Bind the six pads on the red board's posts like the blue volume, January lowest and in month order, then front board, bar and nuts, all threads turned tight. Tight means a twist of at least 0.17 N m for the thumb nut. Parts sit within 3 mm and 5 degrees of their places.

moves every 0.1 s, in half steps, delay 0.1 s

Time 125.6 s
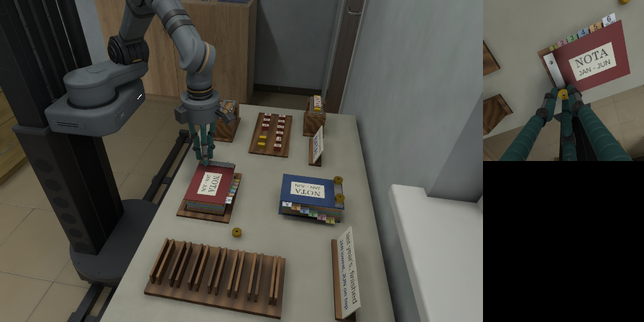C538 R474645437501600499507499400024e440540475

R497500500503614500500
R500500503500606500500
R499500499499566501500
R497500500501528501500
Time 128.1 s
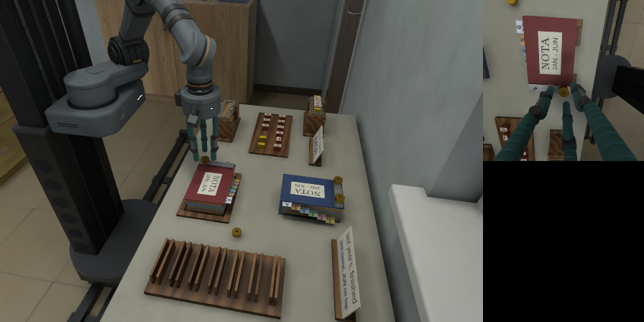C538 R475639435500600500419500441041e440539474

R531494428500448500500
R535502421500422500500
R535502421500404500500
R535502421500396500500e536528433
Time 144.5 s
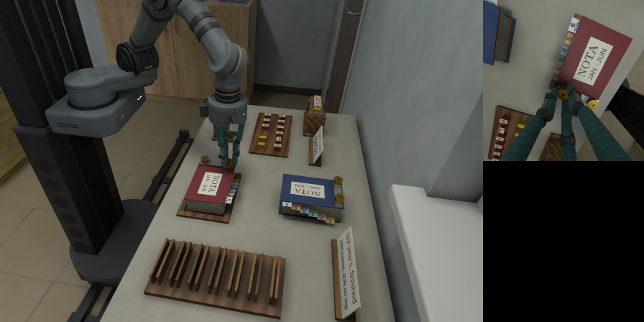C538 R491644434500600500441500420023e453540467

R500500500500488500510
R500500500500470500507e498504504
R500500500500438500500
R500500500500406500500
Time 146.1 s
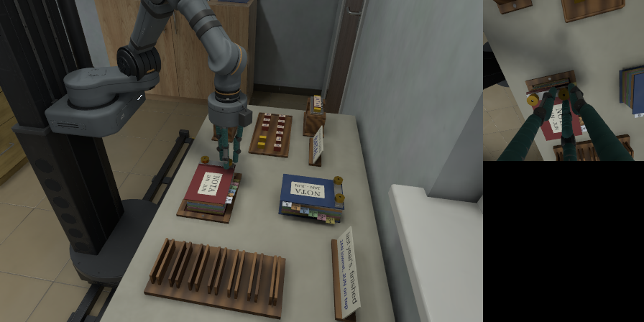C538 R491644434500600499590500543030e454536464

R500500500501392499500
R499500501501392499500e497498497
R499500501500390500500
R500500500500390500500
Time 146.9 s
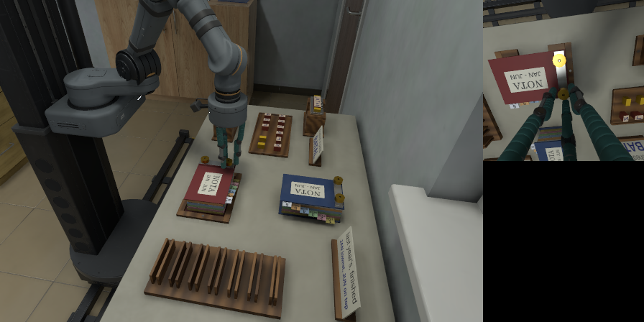C538 R491644434500600500447500585030e453533461

R500500500500392500500
R500500500500390500500
R500500500500390500500
R500500500500390500500
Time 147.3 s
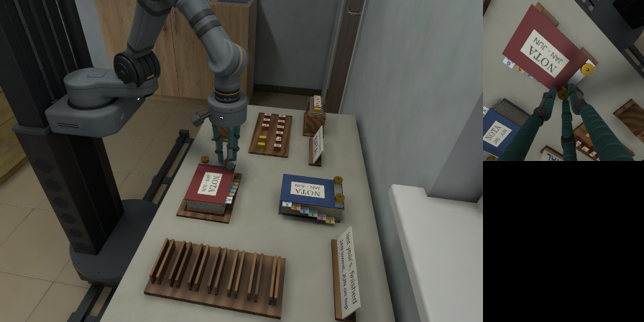C538 R491644434500600500400500508030e453532458

R500500500500390500500
R500500500500398500500
R500500500501438501500e501500499
R500500500501480501500
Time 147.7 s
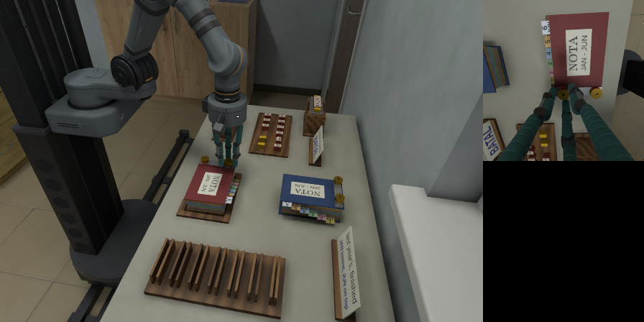C538 R491644434500600500418500442030e452531456

R500500500500498500500
hold
R500500500500502500485
R500500500500512500500
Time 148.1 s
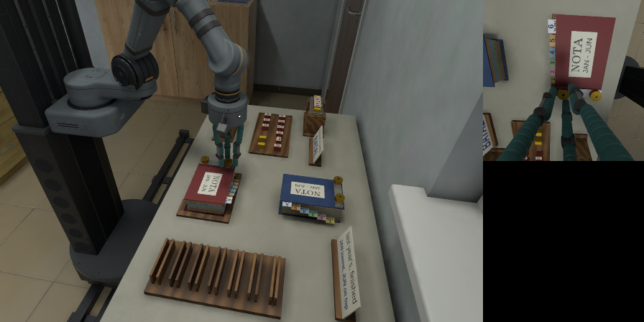C538 R491644434500600500419500442029e453532457

R500500500500528500500
R500500500500562500500
R499500501500594500500
R500500500500608500500
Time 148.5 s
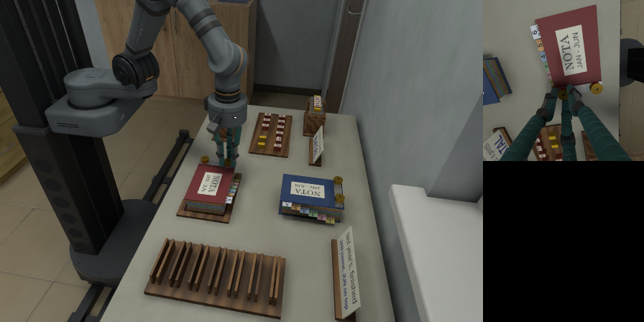C538 R491644434500600500404500473023e453532457

R500500500500610500500
R500500500500608500490
R500500500500608500500
R500500500500610500500
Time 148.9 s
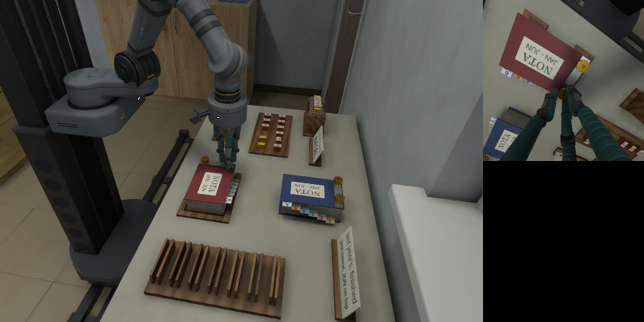C538 R491644434500600500415500553023e453532459

R500500500500610500500
R500500500500610500500
R500500500500610500500
R500500500500610500500
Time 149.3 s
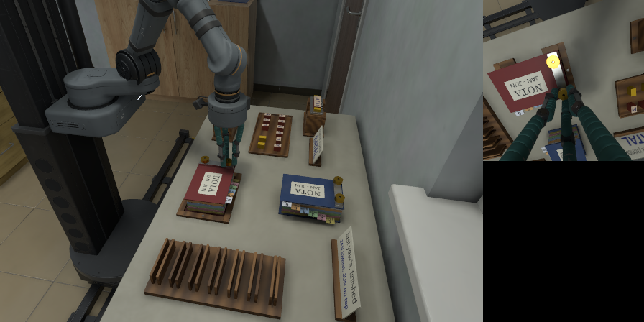C538 R491644434500600500493500600023e453534461

R500500500500610500500
R500500500500610500500
R500500500500608500500e500510514
R500500500500608500500
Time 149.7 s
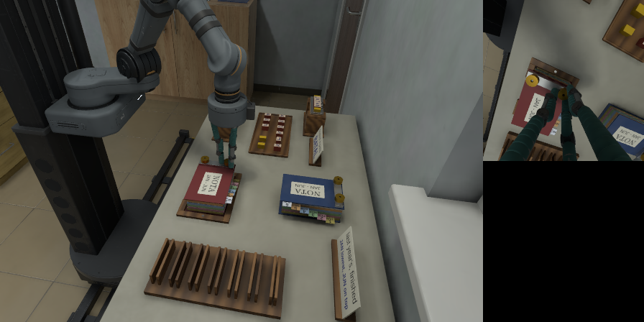C538 R491644434500600500569500572023e454535463

R500500500499610501500
R500500500499610501500
R500500500500610500500
R500500500500610500500
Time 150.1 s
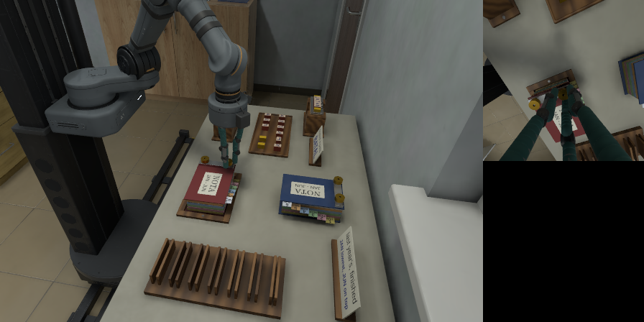C538 R491644434500600500600500496023e454537465

R500500500500610500500
R499500499499610499500
R500500500500610500500
R500500500500610500500
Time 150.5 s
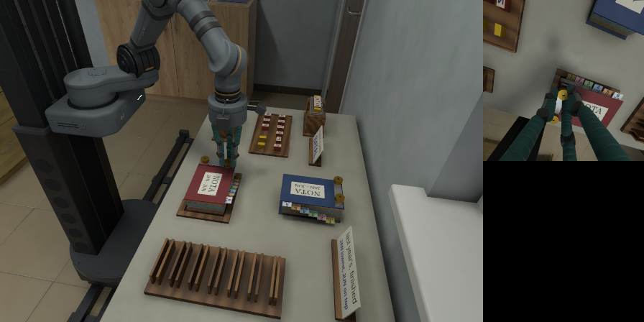C538 R491644434500600500564500423023e453538466

R499500501499610501500
R499500501499610501500
R499500501500610500500
R499500501500610500500
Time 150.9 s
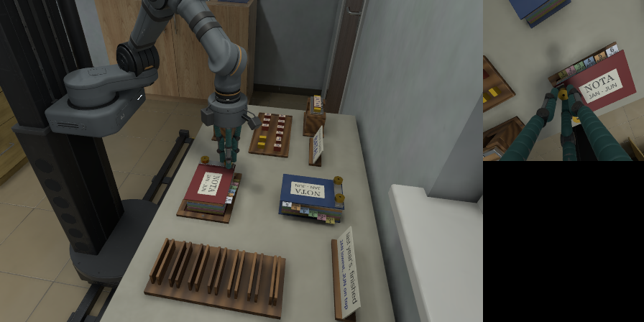C538 R491644434500600500486500401023e453539467

R500500500500602500500
R500500500500562500500
R500500500500522500500
hold
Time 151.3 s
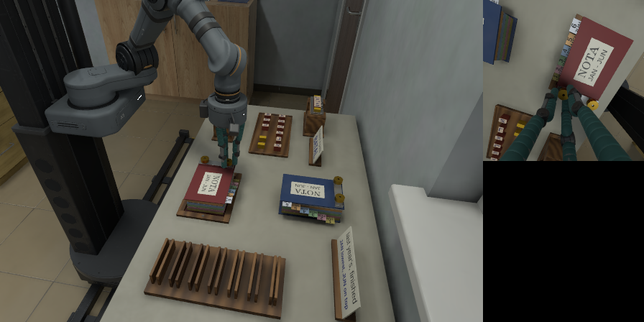C538 R491644434500600500441500419023e453540467

hold
R500500500500488500510
R500500500500470500507
R500500500500436500500
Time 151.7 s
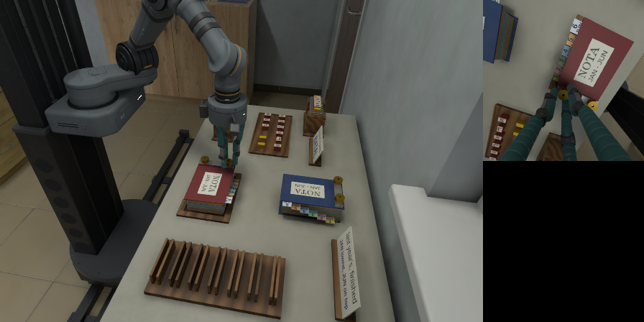C538 R491644434500600500449500414030e453540467

R500498500500406500500
R500498500500394500500
R500500500500390500500
R500500500500390500500e500500500
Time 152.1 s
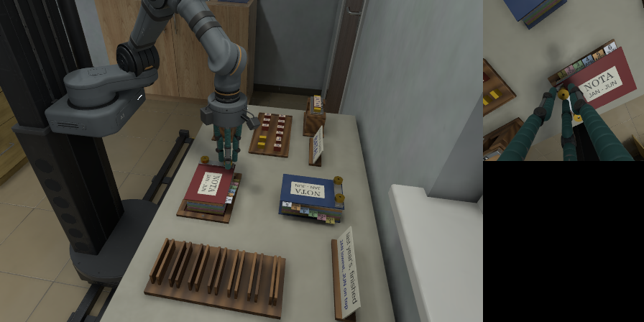C538 R491644434500600500524500403030e453538466

R500500500500390500500
R500500500500390500500
R500500500500390500500
R500500500500390500500
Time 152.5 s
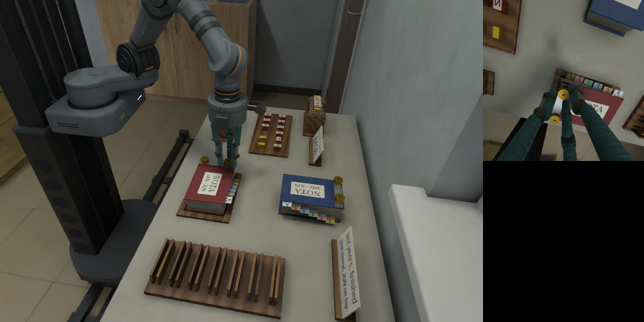C538 R491644434500600500583500444030e453538466

R500500500501390501500
R501500499500392500500
R500500500500392500500
R499500501501390501500
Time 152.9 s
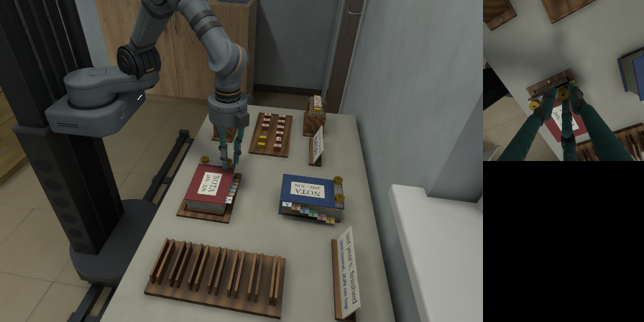C538 R491644434500600499594500533030e453536464

R500500500501390501500
R501500499500390500500
R500500500500390500500
R499500501501392501500
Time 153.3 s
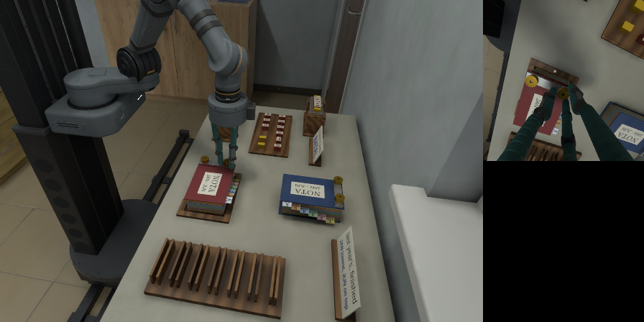C538 R491644434500600499538501593030e454534463

R500500500501392501500
R500500500500390500500
R500500500500390500500
R500500500501390501500e500500494
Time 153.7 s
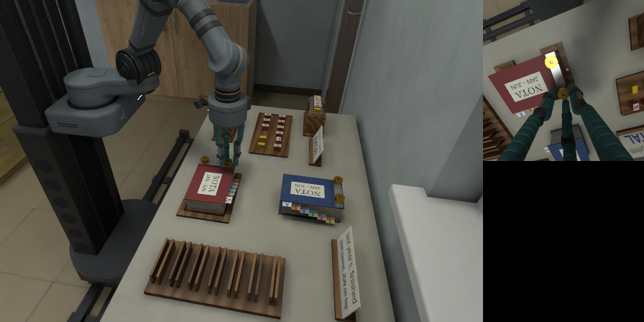C538 R491644434500600499457501590030e453533461

R501500499501390501500
R500500500500390500500
R499500499500390500500
R499500499501392501500
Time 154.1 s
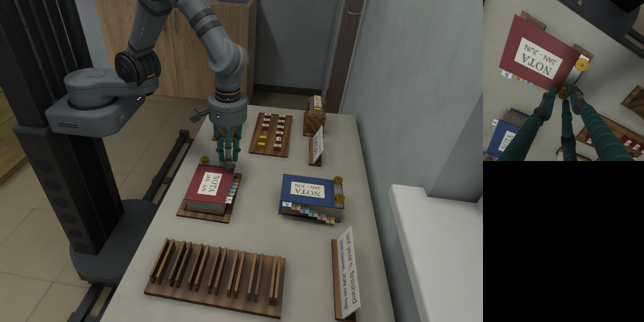C538 R491644434500600499404500528030e453532459

R500500500501392501500
R500500500500390500500
R500500500500398500500
R500500500500438500500
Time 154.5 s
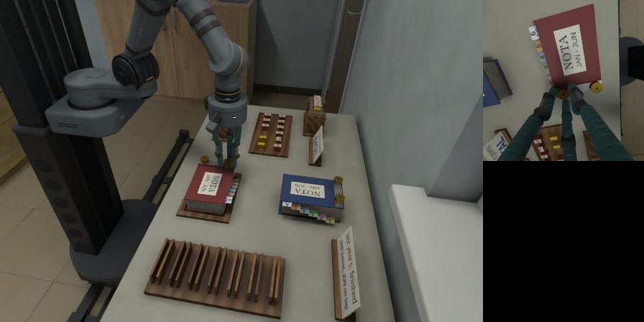C538 R491644434500600499414500449030e452532457

R500500500500478500500
hold
hold
R500500500501514499485
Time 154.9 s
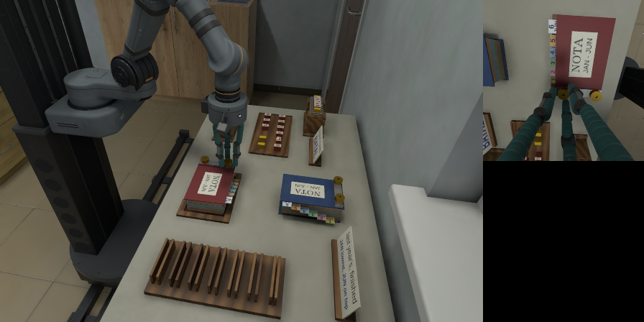C538 R491644434500600499419500441030e452531456

R500500500501530499500
R500500500500562500500
R500500500500594500500
R500500500500608500500
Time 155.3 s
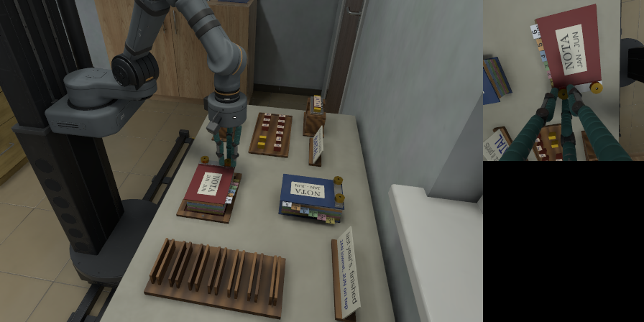C538 R491644434500600500404500473023e452532457

R500500500500610500500e507508516
R500500500500608500500
R500500500500608500500
R500500500500610500500
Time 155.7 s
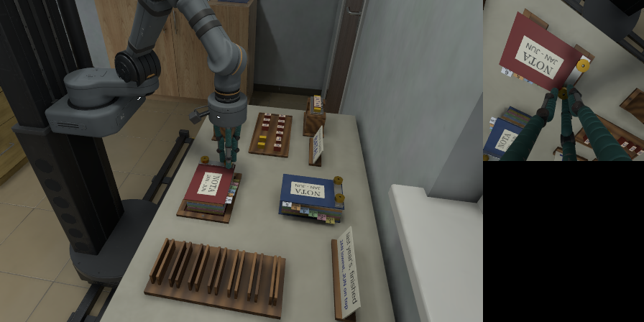C538 R491644434500600500421500561023e453533460

R500500500500610500500
R499500501500610500500
R499500501500610500500
R499500501500610500500
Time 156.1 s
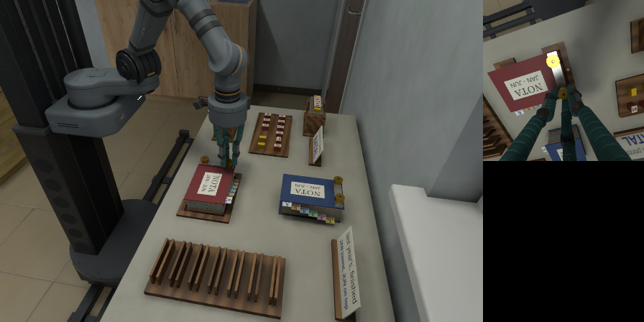C538 R491644434500600500493500600023e453534462

R500500500500610500500
R500500500500610500500
R501500501500608500500
R501500501500610500500
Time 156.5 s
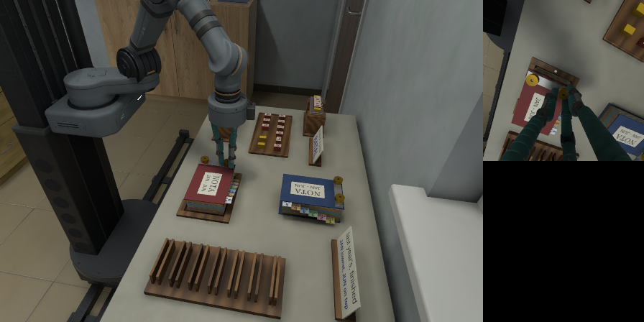C538 R491644434500600500569500572023e454535463

R501500501500610500500
R501500501500610500500
R501500501499610499500
R501500501499610499500
